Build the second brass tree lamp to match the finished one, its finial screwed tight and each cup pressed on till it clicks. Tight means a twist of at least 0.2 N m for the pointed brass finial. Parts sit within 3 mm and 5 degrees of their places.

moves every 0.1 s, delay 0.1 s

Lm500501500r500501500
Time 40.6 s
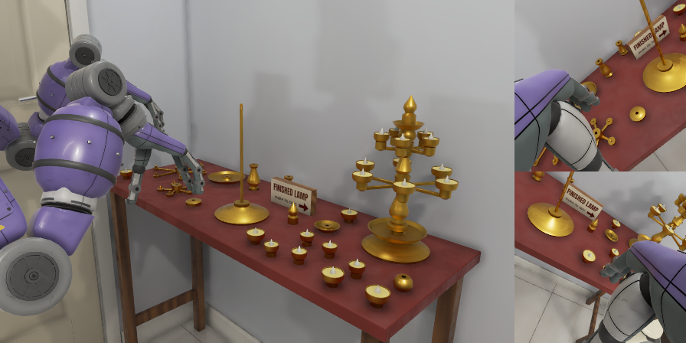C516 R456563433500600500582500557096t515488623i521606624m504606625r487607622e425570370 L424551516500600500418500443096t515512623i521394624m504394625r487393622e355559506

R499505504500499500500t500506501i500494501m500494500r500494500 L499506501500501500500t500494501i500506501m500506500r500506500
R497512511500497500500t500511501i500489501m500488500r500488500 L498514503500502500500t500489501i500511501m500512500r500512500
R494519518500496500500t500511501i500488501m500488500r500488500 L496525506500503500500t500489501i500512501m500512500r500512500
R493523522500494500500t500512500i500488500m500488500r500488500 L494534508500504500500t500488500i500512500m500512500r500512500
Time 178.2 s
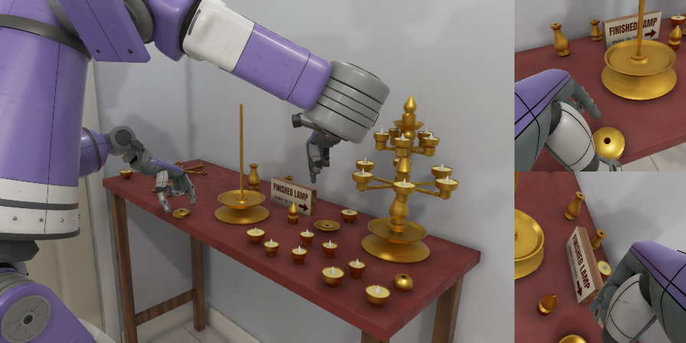C516 R534575493500600500494500600000t521544580i518548625m506544574r490540566e529517396 L449599508529590468426500432038t515489625i515416625m506456574r490460566e360559460

Lt500499500i500502500m500501500r500500501
L500502500t501487498i501513498m500500498r500500499
Lt499506500i499494500m500500501r500500501
hold
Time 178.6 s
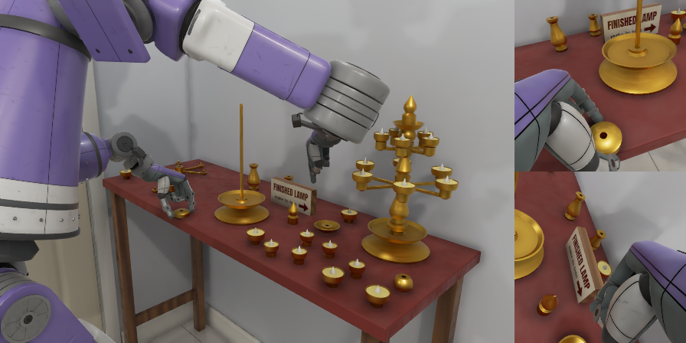C516 R534575493500600500494500600000t521544580i518548625m506544574r490540566e529517396 L450602508530590468426500432027t515482624i516424625m506457573r490460565e361559459

Lt499509501i499492501r500500501
Lt500504500i500497500
Lt500496500i500503500
Lt500493500i500505500
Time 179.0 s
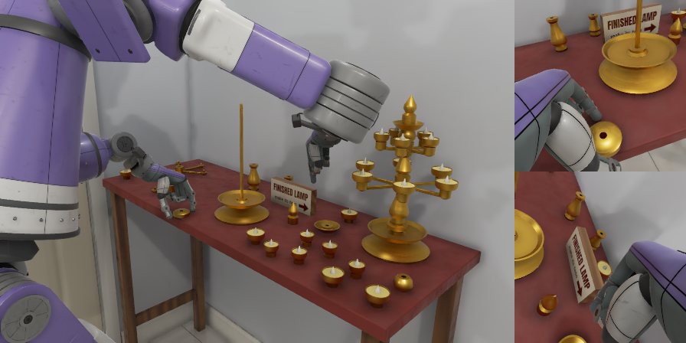C516 R534575493500600500494500600000t521544580i518548625m506544574r490540566e529517396 L450602508530590468426500432036t515488624i515418625m506456574r490460566e361559459

Li500505500
Lt500496500i500505500
Lt500496500i500505500
Li500505500
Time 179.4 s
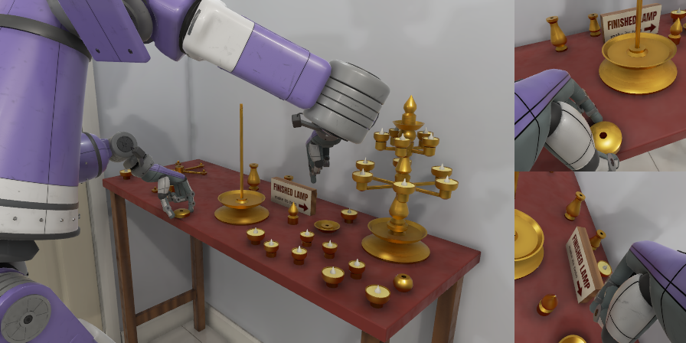C516 R534575493500600500494500600000t521544580i518548625m506544574r490540566e529517396 L450602508530590468426500432026t515481624i515424625m506456574r490460566e361559459

Lt500496500i500505500
hold
Lt501490498i501510498m500500498r500499498
Lt501484496i502516496m500500497r500500497
Lt501483496i502517496m500500497
Lt501485497i502515497m500500497r500500497
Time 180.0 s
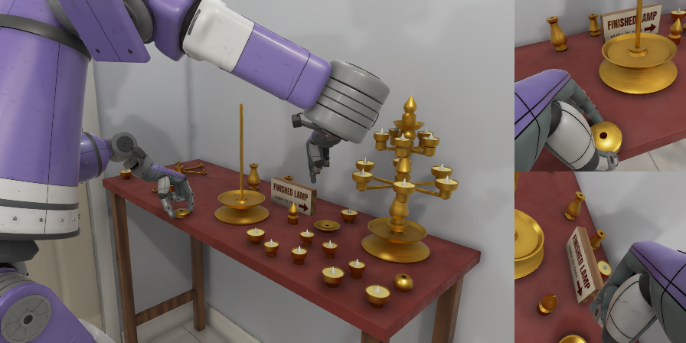C516 R534575493500600500494500600000t521544580i518548625m506544574r490540566e529517396 L450602508530590468426500432022t515479624i515427625m506456572r490459564e361559459

Lt501490498i501510498m500500497r500500497
Lt501492499i501508499m500500497
Lm500500497r500500497
Lm500500497
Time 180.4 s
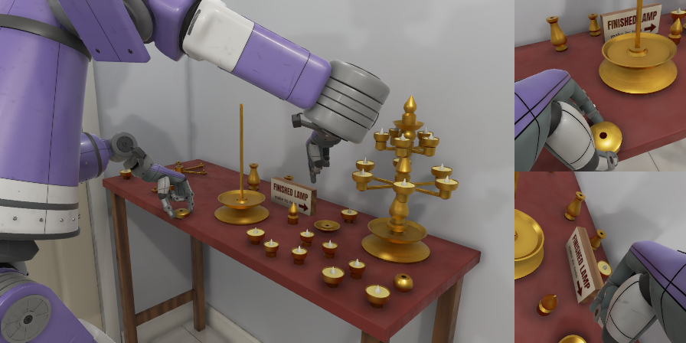C516 R534575493500600500494500600000t521544580i518548625m506544574r490540566e529517396 L450602508530590468426500432022t515479624i515427625m506456569r490460561e361559459

Lm500500497r500499497
hold
Lm500499498
Lr500499499
hold
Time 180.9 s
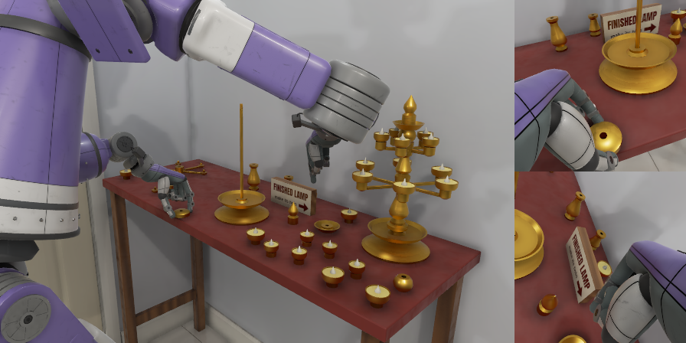C516 R534575493500600500494500600000t521544580i518548625m506544574r490540566e529517396 L450602508530590468426500432023t515479624i515427625m506456564r490458557e361559459

L500497500
L500493500
L500488500
L500486500
L500490501t502491498i501509498r500499500
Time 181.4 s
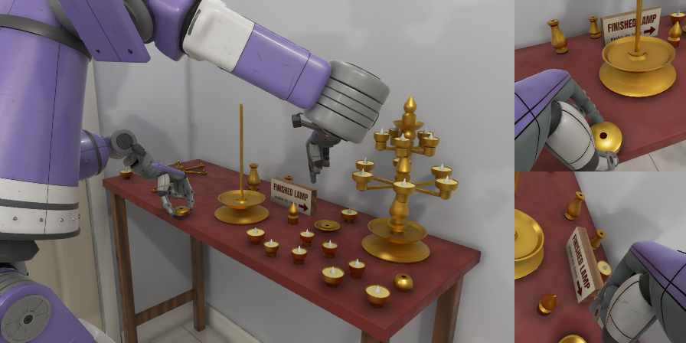C516 R534575493500600500494500600000t521544580i518548625m506544574r490540566e529517396 L450599508530590468426500432023t515479624i515427626m506455564r490458557e360559459

L500496501t502489498i501511498m500500499r500499499
Lt502487497i501513497
Lt501485497i501514497
L500498500t502483496i502517496
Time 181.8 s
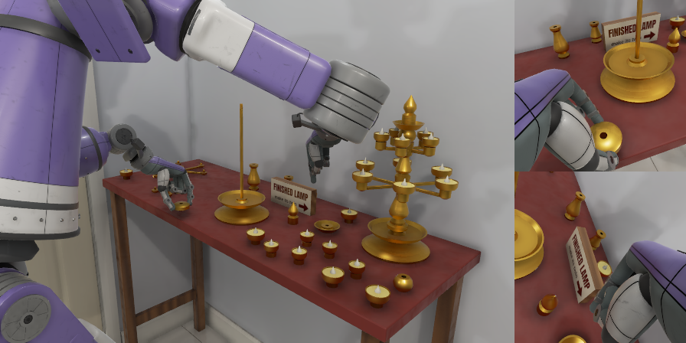C516 R534575493500600500494500600000t521544580i518548625m506544574r490540566e529517396 L450597508530590468427500432023t515479624i515427625m506455563r490457556e360559460

L503488500500501500500t502482496
L507475501500503500500i503518496
L511463501500504500500
L513453501500505500500
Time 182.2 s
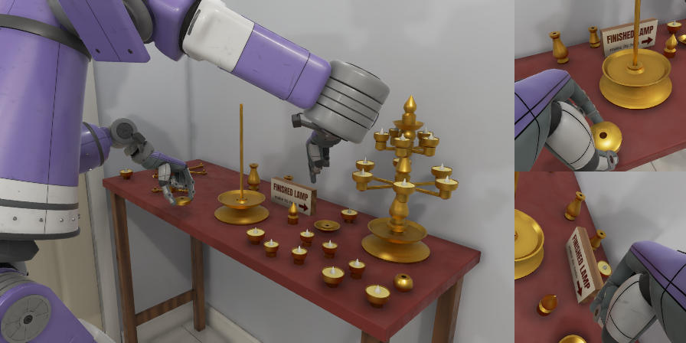C516 R534575493500600500494500600000t521544580i518548625m506544574r490540566e529517396 L451592508529590467425500434022t515478624i515428625m506455563r490457556e361559462

L515447501500506500500e522500525
L515447501500506500500
L516447501499506500500e523493538
L517447500499506500500e521488546
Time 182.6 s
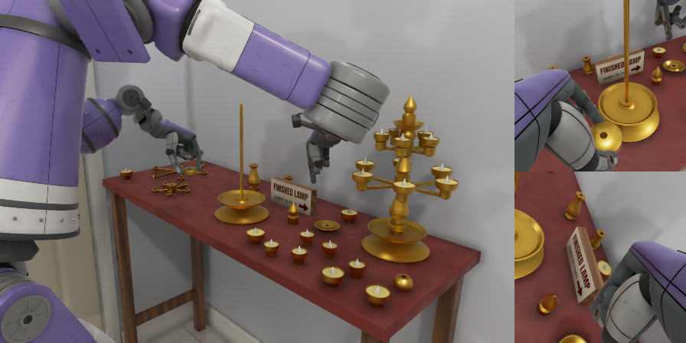C516 R534575493500600500494500600000t521544580i518548625m506544574r490540566e529517396 L457571509526590466420500440022t515478624i516428625m506455563r490457556e369559472

L518446501500506500500
L518447501500506500500e529480544
L520447501500506500500e530474545
L522449501500506500500e529469544
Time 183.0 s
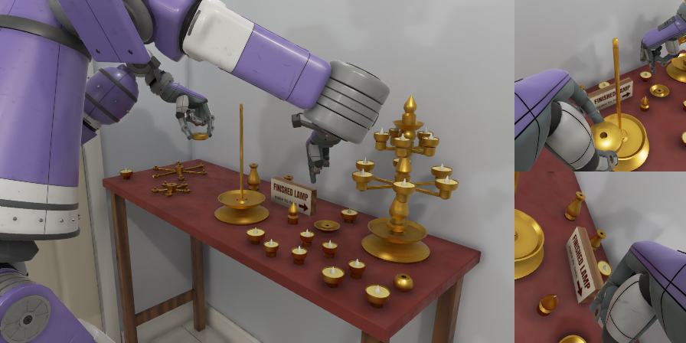C516 R534575493500600500494500600000t521544580i518548625m506544574r490540566e529517396 L464548509523590463415500447022t515478624i516428625m506455563r490457556e380553491

L527453501499507500500e526463544
L532459502499507500500e526460540
L538473503500506499500e525464530
L541489502500506499500e522472519
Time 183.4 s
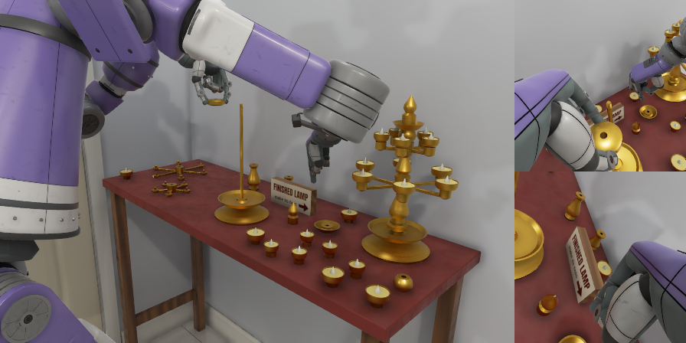C516 R534575493500600500494500600000t521544580i518548625m506544574r490540566e529517396 L478526509518590461410499457022t515478624i516428625m506455563r490457556e395534512

L531500501500504499500e513481512
L518505501500502499500e505492505
L507505501
hold
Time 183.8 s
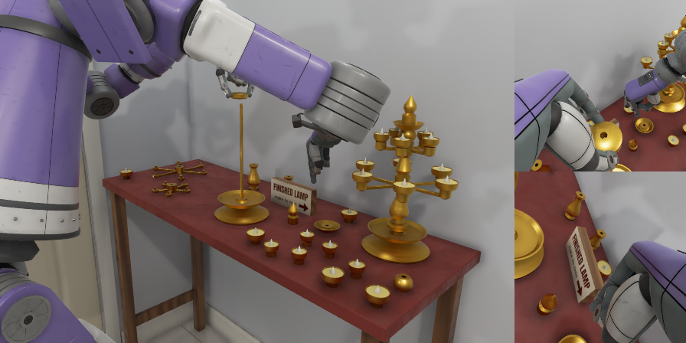C516 R534575493500600500494500600000t521544580i518548625m506544574r490540566e529517396 L489526510516590460408499462022t515478624i516428625m506455563r490457556e399528516

hold
hold
L500503501500500499500
L500507501
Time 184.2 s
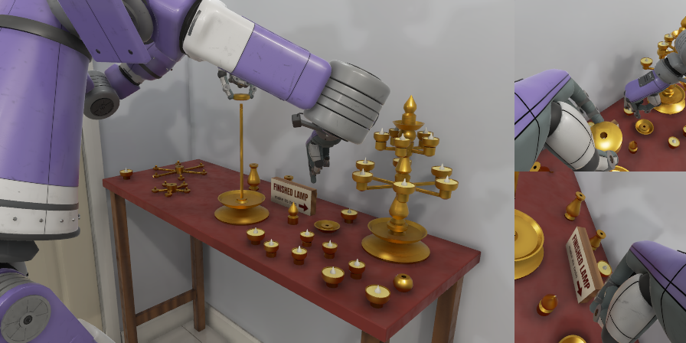C516 R534575493500600500494500600000t521544580i518548625m506544574r490540566e529517396 L489527510517590460408500462022t515478624i516428625m506455563r490457556e399529515

L499510501
L500511500
L500514500
L500519500
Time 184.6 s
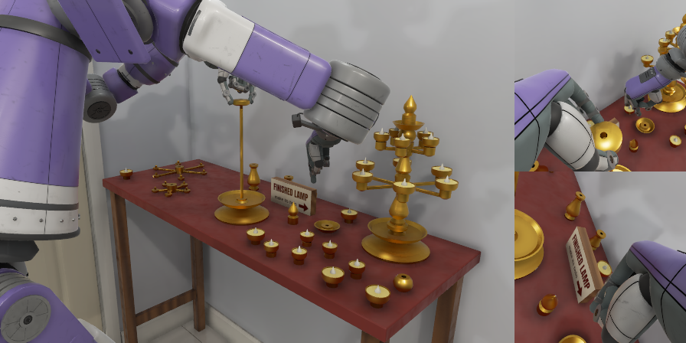C516 R534575493500600500494500600000t521544580i518548625m506544574r490540566e529517396 L489530510517590460408500462022t515478624i516428625m506455563r490457556e397531514

L500530500
L500538500
L500543500
L499546500
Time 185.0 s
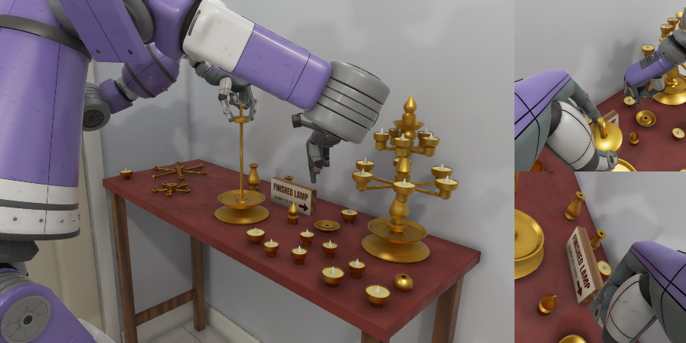C516 R534575493500600500494500600000t521544580i518548625m506544574r490540566e529517396 L489542510517590460408500462022t515478624i516428625m506455563r490457556e394536511

L499547500
L500547500
L500546500
L500546500
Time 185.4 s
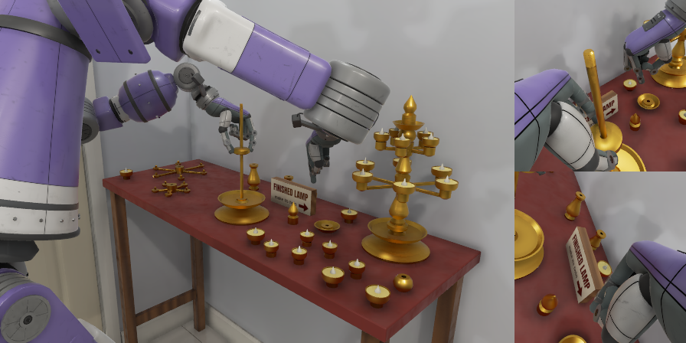C516 R534575493500600500494500600000t521544580i518548625m506544574r490540566e529517396 L489563510517590460408500462022t515478624i516428625m506455563r490457556e389543505

L500544500
L500542500
L500533500
L500523500
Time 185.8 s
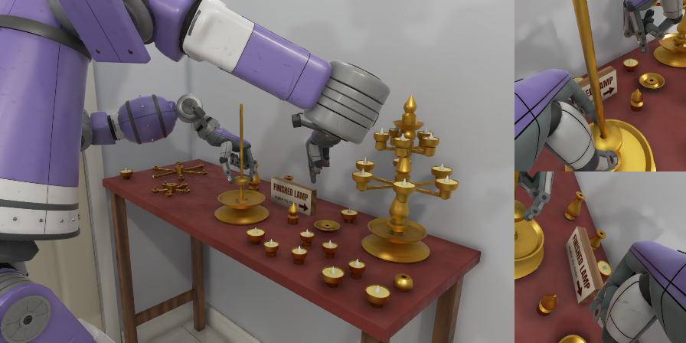C516 R534575493500600500494500600000t521544580i518548625m506544574r490540566e529517396 L489584510517590459408500462022t515478624i516428625m506455563r490457556e387548498

L500516500
L499512500
L499506500
L500502500
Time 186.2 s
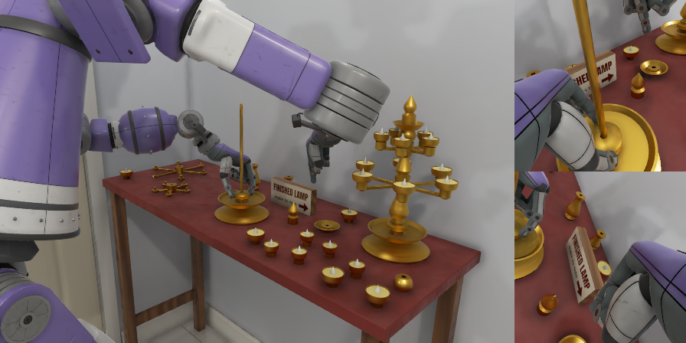C516 R534575493500600500494500600000t521544580i518548625m506544574r490540566e529517396 L489590510517590460408500462022t515479624i516428625m506455563r490457556e388548497

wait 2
L500502500t501491498i500509498
Lt500499500i500500501
R500500500 Lt500501500i500499500
Lt500501500i501498500
Lt500502500i501498499
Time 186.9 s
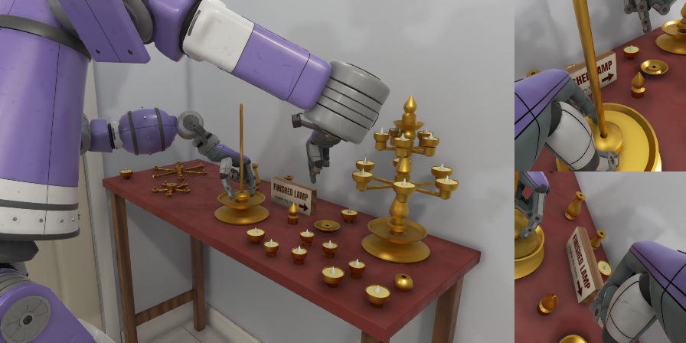C516 R534575493500600500494500600000t521544580i518548625m506544574r490540566e529517396 L489591510517590460408501462024t516480624i516427626m506455563r490457556e388549497

Lt500503500i500498500
Lt500507500i500493500m500501504r500502504
Li499494500m500501507r500501505
Lm500502507r500501505
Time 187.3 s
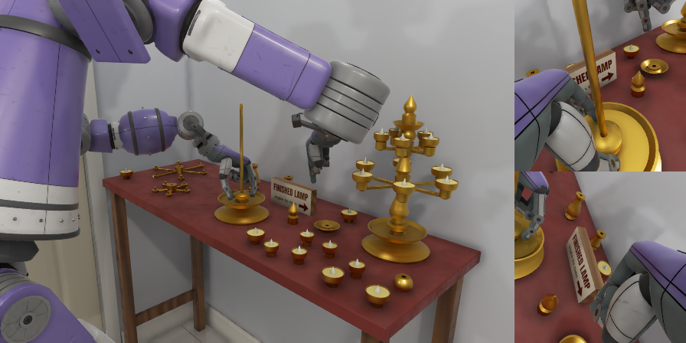C516 R534575493500600500494500600000t521544580i518548625m506544574r490540566e529517396 L489591510517590460408500462031t516485624i516422626m506456565r490458558e388549497

Lm500500506r500501506
Lm500500505
Lr500501504
hold
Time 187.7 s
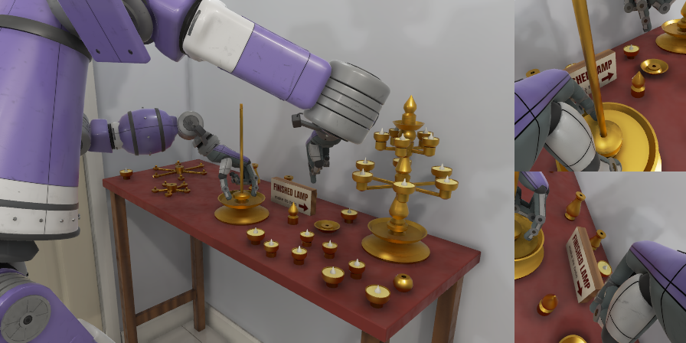C516 R534575493500600500494500600000t521544580i518548625m506544574r490540566e529517396 L489591510517590460408500462035t515488624i515419625m506457573r490459564e388549497

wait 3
L499495502
L498484505
L494477515
L488478530
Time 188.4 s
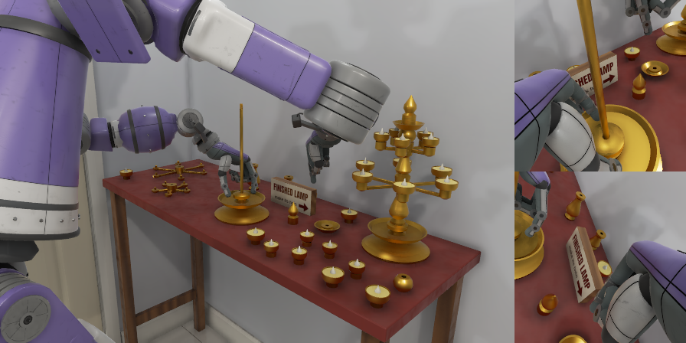C516 R534575493500600500494500600000t521544580i518548625m506544574r490540566e529517396 L489588511517590460408501462035t515488624i515419625m506457574r490460566e387548498

L488481542499496500500
L491486546500488499500
L495491547500483499500
L497493546500481500500
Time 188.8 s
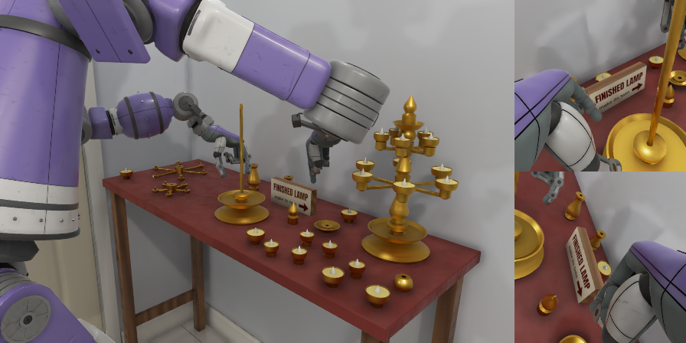C516 R534575493500600500494500600000t521544580i518548625m506544574r490540566e529517396 L484580527521590461411501454035t515488624i515419625m506457574r490460566e385544504

L499494546501481500500
L499495546501481500500
L499494545501481500500
L499494542501482500500
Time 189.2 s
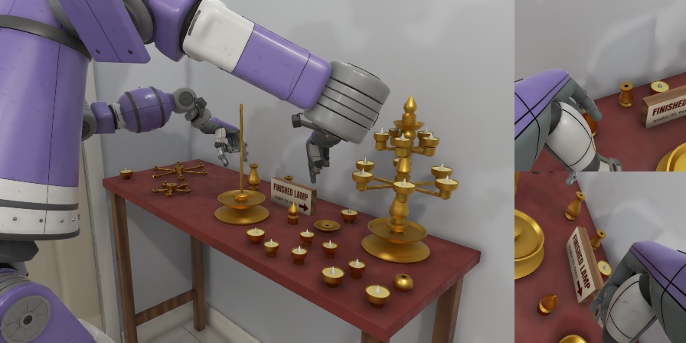C516 R534575493500600500494500600000t521544580i518548625m506544574r490540566e529517396 L484577547531590469427501431035t515488624i515419625m506457574r490460566e387541507

L499496535502484500500
L499497524501489500500
L500498514501494500500
L500499506501497500500
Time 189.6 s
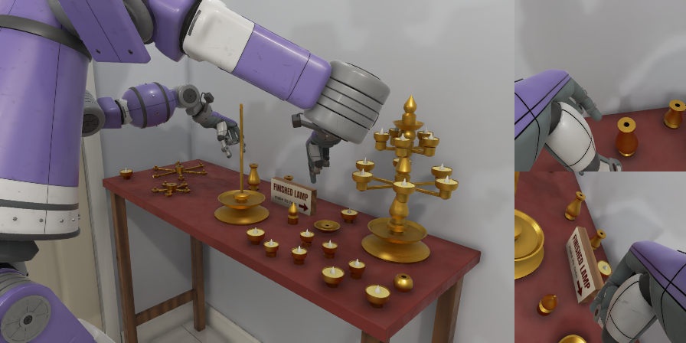C516 R534575493500600500494500600000t521544580i518548625m506544574r490540566e529517396 L483575563537590477444502417035t515488624i515419625m506457574r490460566e391538509

hold
L500500500
hold
L505503499t500495500i500505500
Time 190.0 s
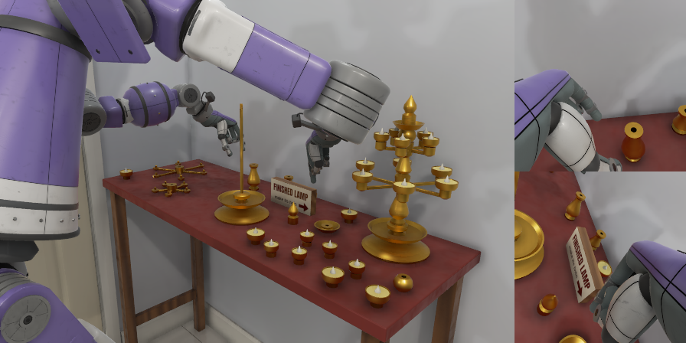C516 R534575493500600500494500600000t521544580i518548625m506544574r490540566e529517396 L483575564538590479446502416035t515488624i515419625m506457574r490460566e392538509

L514506497t500491499i500509499m500500499
L522510495t500498500i500502500m500499500
L528513494t500496500i500504500
L526517494t500501501i500498501m500500501
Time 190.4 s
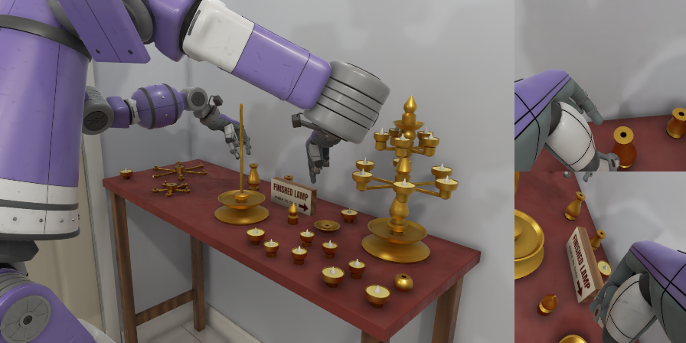C516 R534575493500600500494500600000t521544580i518548625m506544574r490540566e529517396 L492579562538590478446502416028t516483624i515424625m506456574r490460566e400536508

L517519497
L508520498
L503516499
L500511500
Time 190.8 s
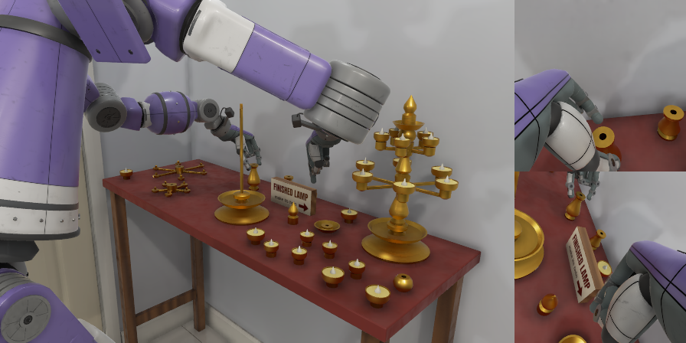C516 R534575493500600500494500600000t521544580i518548625m506544574r490540566e529517396 L497587561538590478446502416028t515483625i515424626m506457574r490460566e406535506

L500505500
hold
L500500500
hold
Lt500494500i500506500
hold
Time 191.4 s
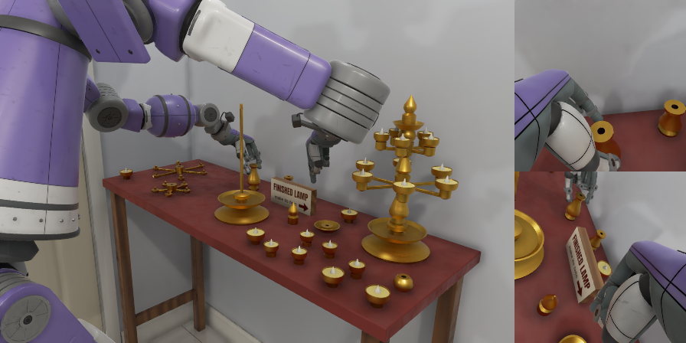C516 R534575493500600500494500600000t521544580i518548625m506544574r490540566e529517396 L497588561538590479446502416028t515483625i515424626m506457574r490460566e407535506

Lt500494500i500506500
Lt500495500i500507500
Lt499495500i499506500
Lt500495500i500507500
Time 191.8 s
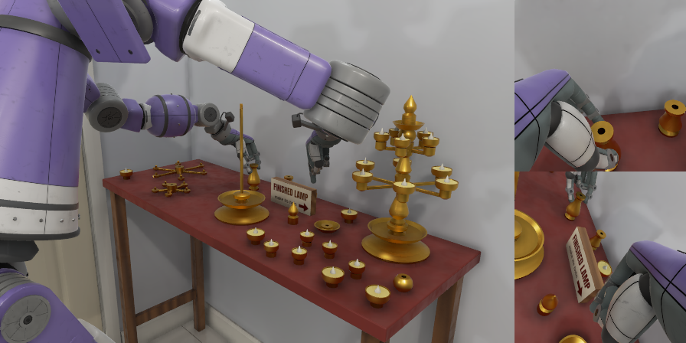C516 R534575493500600500494500600000t521544580i518548625m506544574r490540566e529517396 L497588561538590479446502416018t516476625i515430626m506457574r490460566e407535506

Lt499494500i500507500
Lt500494500i501507500
Lt500495499i500503499
Lt500498499i500505499
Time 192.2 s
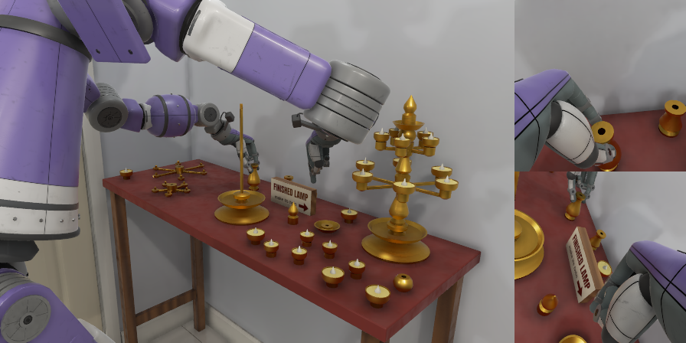C516 R534575493500600500494500600000t521544580i518548625m506544574r490540566e529517396 L497588562538590479446503416008t515470625i515438626m506457574r490460566e407535506

Lt501492498i502511497m500500499r500500499
Lt501486496i503517495m500500497r500500497
Lt502481494i504520493
Li503518493m500500497r500500497
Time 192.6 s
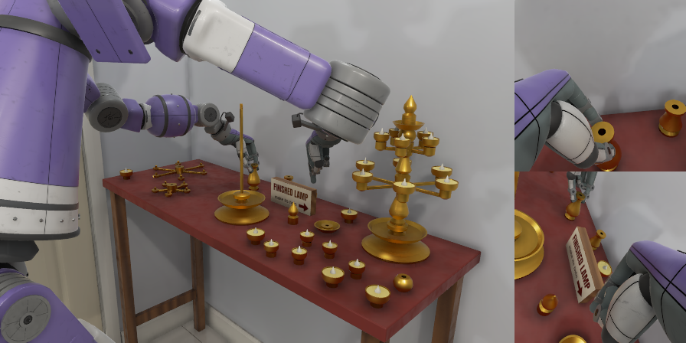C516 R534575493500600500494500600000t521544580i518548625m506544574r490540566e529517396 L497588562538590479446502416006t515469625i516440626m506457573r490460565e407535506

Lt502484495i502516494m500500497r500500497
Lt501490497i500510496m500500497
Lt501491498i500508498m500500497r500500497
Lm500500497r500499497
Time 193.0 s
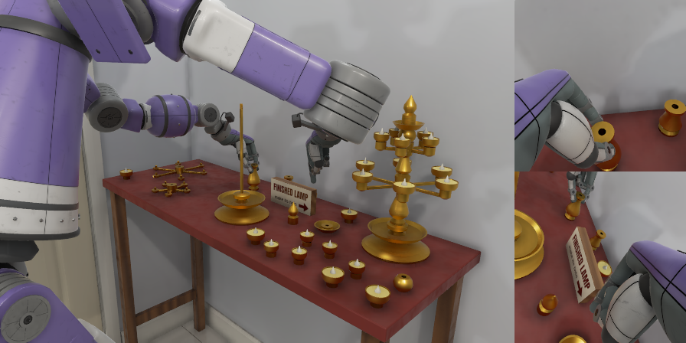C516 R534575493500600500494500600000t521544580i518548625m506544574r490540566e529517396 L497588561538590479446502416005t515469624i516441626m506456569r490460561e407535506

Lm500500497
Li501510497m500500497r500499498
L500498500
L500494500m500499498r500499499
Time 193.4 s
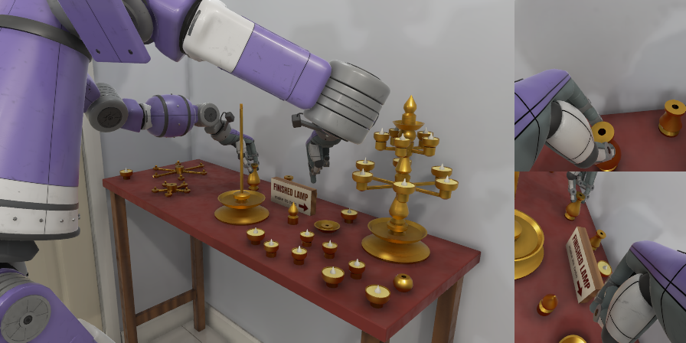C516 R534575493500600500494500600000t521544580i518548625m506544574r490540566e529517396 L497588562538590479446502416006t515469625i516440626m506456566r490459558e407535506

L500490500
L500485500t502488497i502511497m500499498
L500487500t502486496i502512496r500499499
L500492501t503485495i503514495
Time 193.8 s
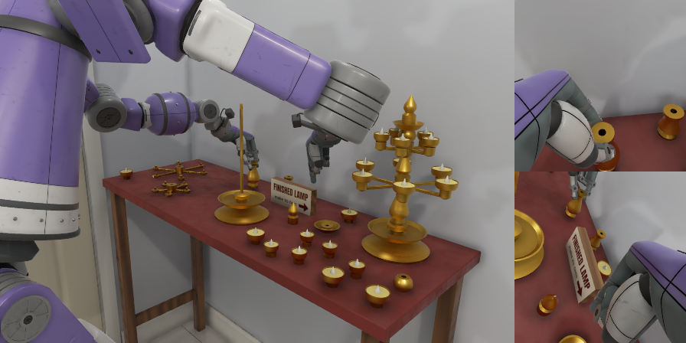C516 R534575493500600500494500600000t521544580i518548625m506544574r490540566e529517396 L497585561538590479446502416007t515470625i515440626m507455564r490458557e406535507

Lt503483494i503516494
Lt503482494i503517494
Lt503481494i502518493
L499492497500501499500t503482494
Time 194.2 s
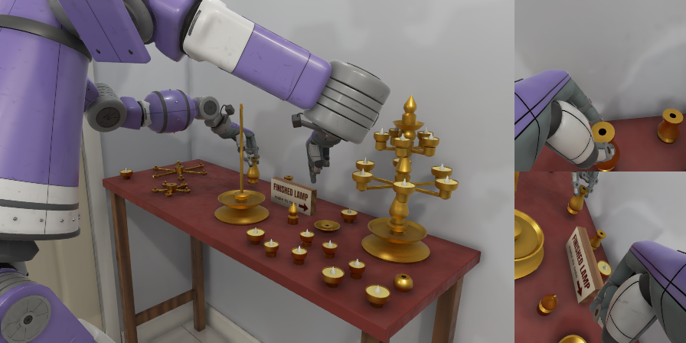C516 R534575493500600500494500600000t521544580i518548625m506544574r490540566e529517396 L497583562538590479446502416006t515469624i517441626m507455563r490457556e405535507

L499482491500503499500
L497470484499506500500e486501505
L497460478499509500500e484499507
L496452475499510500500e486498508
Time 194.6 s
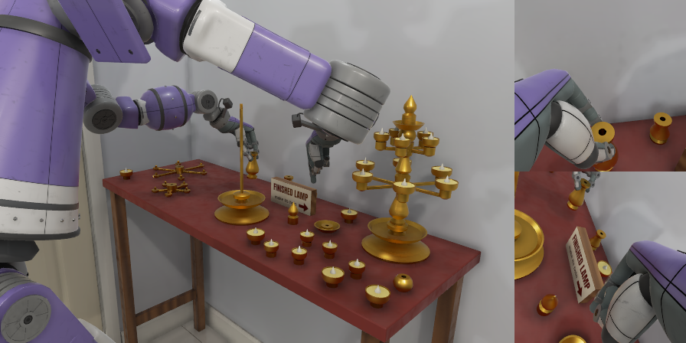C516 R534575493500600500494500600000t521544580i518548625m506544574r490540566e529517396 L496576558537590477443503418006t515469624i516441626m507455563r490457556e402536508

L496452474499511500500e488494511
L497449473499511500500e490489514
L496449472498511500500
L496450472498511500500
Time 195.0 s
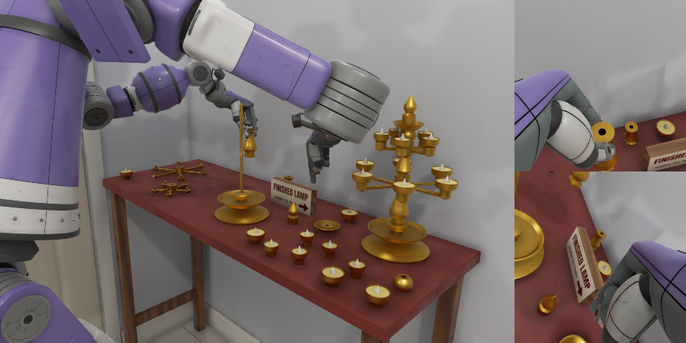C516 R534575493500600500494500600000t521544580i518548625m506544574r490540566e529517396 L495556547534590471431503428006t515469624i516441626m507455563r490457556e396534512

L496450472498511500500
L496451472498511500500
L496450471498511500500
L497451470498511500500e507478513
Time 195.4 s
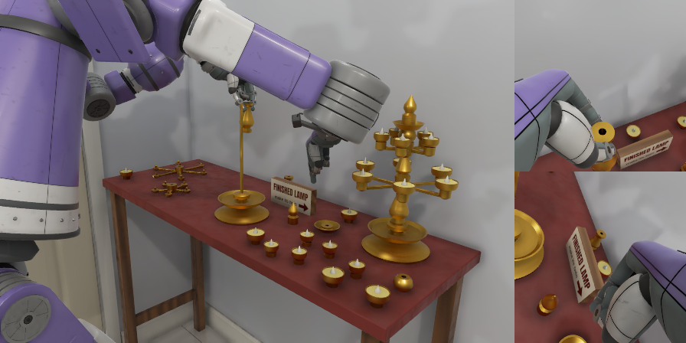C516 R534575493500600500494500600000t521544580i518548625m506544574r490540566e529517396 L493535534529589464421501439006t516469624i516441625m507455563r490457556e397529516

L496451468499511500500e508476513
L495457466499511500500e510481508
L496468463498511500500e511488503
L496482468498510501500
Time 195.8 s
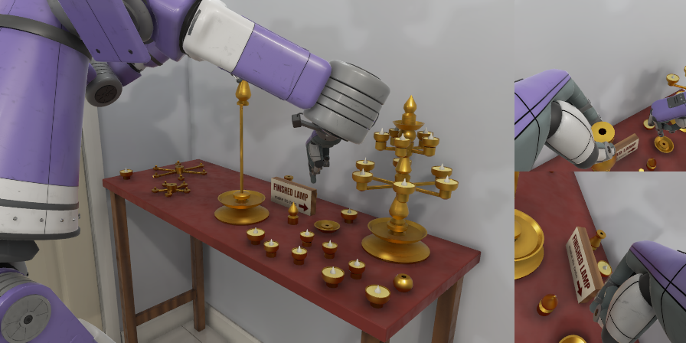C516 R534575493500600500494500600000t521544580i518548625m506544574r490540566e529517396 L491516520523588459412501452005t516468624i516441625m507455563r490457556e400520520

L497496479499507501500
L499502489
hold
L500499499
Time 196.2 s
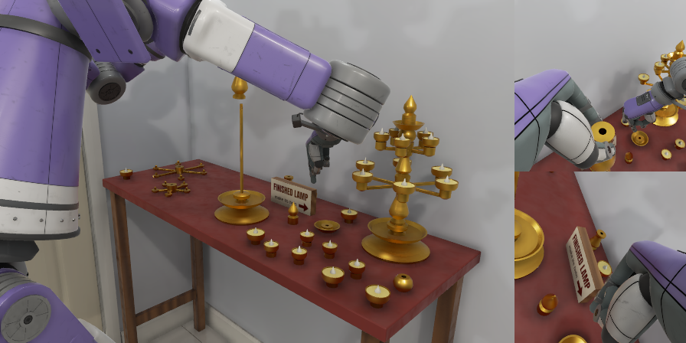C516 R534575493500600500494500600000t521544580i518548625m506544574r490540566e529517396 L489512510518588456408500461005t516468624i516441625m507455563r490457556e402520520

hold
hold
L500499501497500498500
L500499501495500497500
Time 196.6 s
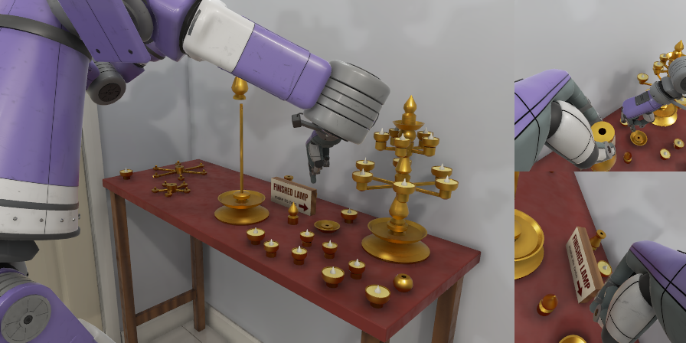C516 R534575493500600500494500600000t521544580i518548625m506544574r490540566e529517396 L490512510518588456408500461005t516468624i516441625m507455563r490457556e402520520

L499500501494500496500
L499501500495500497500
L500502500497500498500
L500501500
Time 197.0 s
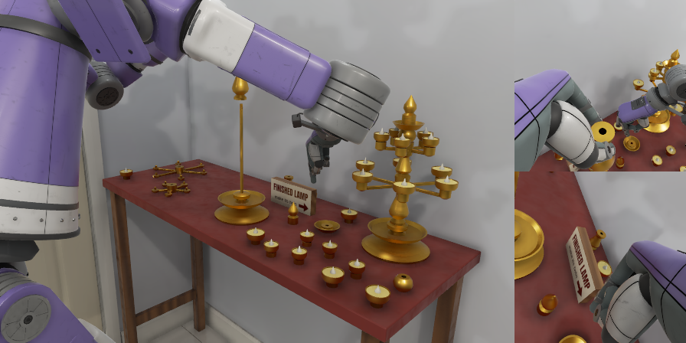C516 R534575493500600500494500600000t521544580i518548625m506544574r490540566e529517396 L490513510522583449408501461005t516468624i516441625m507455563r490457556e400523518

hold
hold
hold
L500501500498500499500
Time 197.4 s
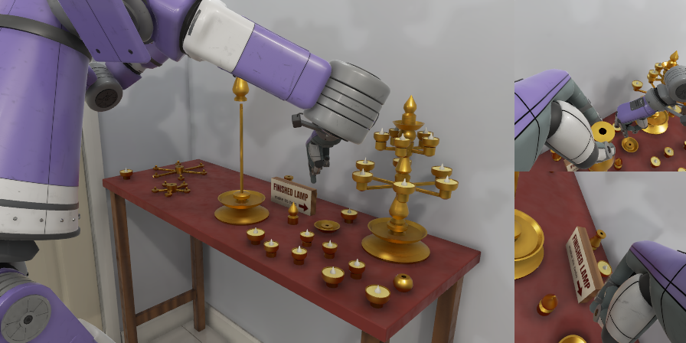C516 R534575493500600500494500600000t521544580i518548625m506544574r490540566e529517396 L490513510523583448408501461005t516468624i516441625m507455563r490457556e400524518

L500504500497500498500
L499506500498500499500
L499506500
L500505500
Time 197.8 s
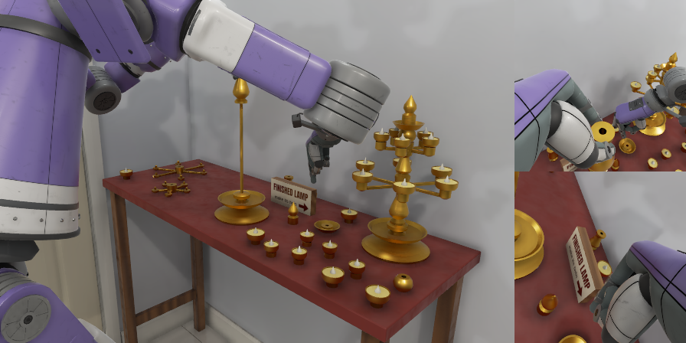C516 R534575493500600500494500600000t521544580i518548625m506544574r490540566e529517396 L490515510524581446408502461005t516468624i516442625m507455563r490457556e399526517

L500507500
hold
Lt500484495i503515495
hold
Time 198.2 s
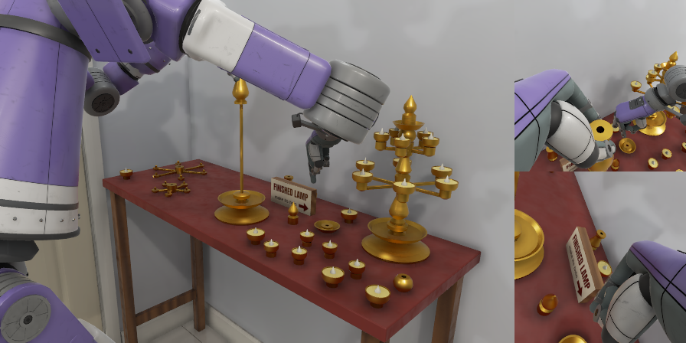C516 R534575493500600500494500600000t521544580i518548625m506544574r490540566e529517396 L490516510525580446408502461003t517467624i516443625m507455563r490457556e398527517

hold
L500499500
L500493500
L500490500
